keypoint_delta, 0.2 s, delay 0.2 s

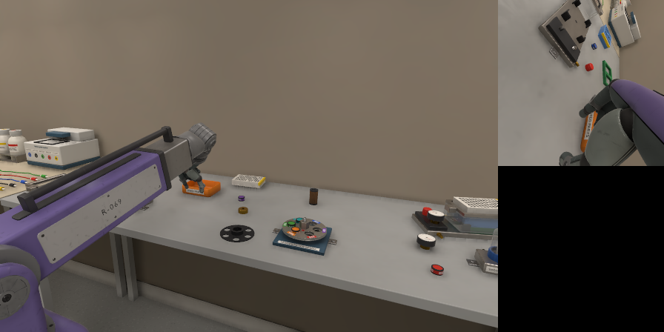R -187 344 964, 23 92 31, -82 1 57, 32, tips 15 13 122, 16 83 123, 6 36 87, -8 31 78, -18 32 70. Base. Camera 431, 0 27 96, 100 0 0

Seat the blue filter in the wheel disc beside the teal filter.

R412500557499500504489499504t500500501m500500499r500500499l500500501 B500500500
